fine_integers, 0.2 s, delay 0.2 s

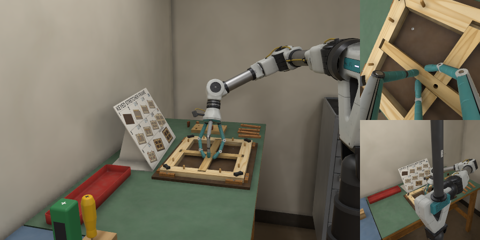R 465 -321 35, 7 44 -89, -13 -88 -45, 20, tips 0 -9 196, 20 7 199, -18 6 199. Base. Camera 426 961 556, 12 -96 -27, -99 -12 -2
46538,-32117,3489,-26706,2021,-508,1994,0,-924,19615,1984,673,19897,-1804,571,19882,0,0,0

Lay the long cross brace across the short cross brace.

46548,-31850,3443,-26721,2021,-496,4144,0,-2968,19927,2595,1485,19895,-2522,1482,19885,-5,2,1
